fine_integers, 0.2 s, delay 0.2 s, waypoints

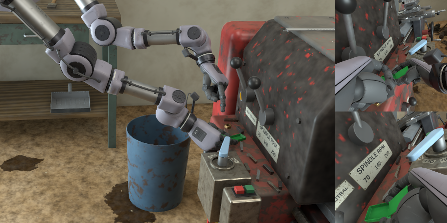R 713 -43 8, 72 53 -45, 53 -84 -13, 15, tips 16 25 124, 22 65 125, 5 44 66, -12 41 59, -27 39 53. L 629 41 86, -14 -32 -94, -86 51 -4, 0, tips 32 -78 95, 26 -110 122, 5 -40 64, -11 -37 59, -27 -36 55. Base. Camera 652 -1373 744, -10 89 -44, 99 14 6
71269,-4270,751,-23120,-5792,-13589,1506,1563,2452,12383,2208,6523,12549,500,4393,6596,-1158,4141,5879,-2745,3898,5334,62867,4090,8617,13960,-24739,3006,0,3231,-7846,9489,2648,-11046,12150,500,-4035,6392,-1121,-3740,5887,-2687,-3634,5457,0,0,0

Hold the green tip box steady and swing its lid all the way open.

71148,-4364,809,-23072,-5760,-13690,0,1590,2913,12293,2105,6082,12438,500,4390,6546,-1173,4154,5850,-2776,3969,5196,62403,5601,8846,13877,-25071,3728,0,3306,-7816,9403,2674,-11044,12063,500,-4048,6384,-1102,-3744,5879,-2660,-3642,5449,-31,34,4
